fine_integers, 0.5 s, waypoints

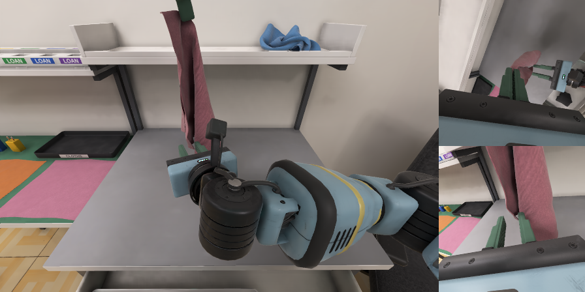R 559 63 302, 91 36 -21, 37 -93 0, 25. L 586 51 547, 45 -12 -89, -88 -23 -42, 2. Base. Head 0 36. Camera 244 0 538, 81 0 -59, 0 -100 0
55896,6302,30177,-22335,-4252,-18070,2452,58625,5077,54656,-22326,18063,-6430,210,0,0,0,-13,6274

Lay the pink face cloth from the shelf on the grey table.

58455,7026,29576,-22320,-4267,-18063,2453,58636,5075,54662,-22336,18057,-6434,112,3,0,0,-18,6288
